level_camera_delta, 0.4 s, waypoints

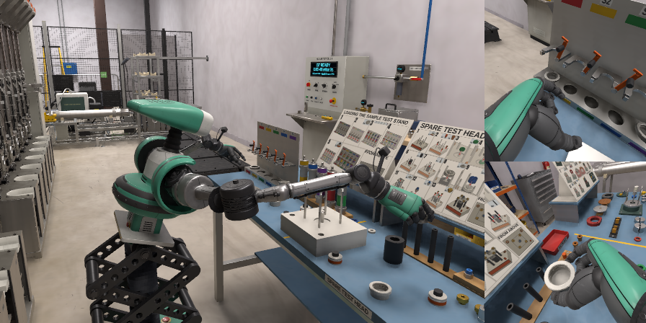R 501 408 986, 60 68 42, 58 0 -82, 33, tips 15 13 125, 15 76 125, 6 44 63, -10 42 56, -22 42 51. L -2 487 1910, 71 68 -20, -27 -1 -96, 52, tips 15 -1 124, 15 -92 125, 6 -44 74, -10 -40 66, -21 -39 60. Base. Camera 1407, 0 25 97, 100 0 0

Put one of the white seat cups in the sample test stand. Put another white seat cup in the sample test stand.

R477414536500506500485t501517498i502484497m500500500r500501499l501499501 L500500500500500500501t500500500i500500500m500500500r500500500l500500500 B500500500
